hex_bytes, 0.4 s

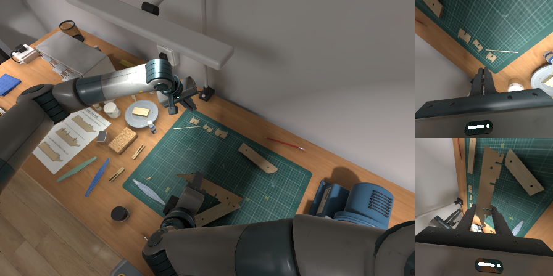R -48 592 153, 11 73 67, -45 64 -62, 47. L -73 649 478, 26 93 26, -92 32 -22, 4. Base. Camera 763, -2 89 46, 100 2 0

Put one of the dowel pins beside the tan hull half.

800800800800800800B5BABD57C8D271F92EE03FC3800800800
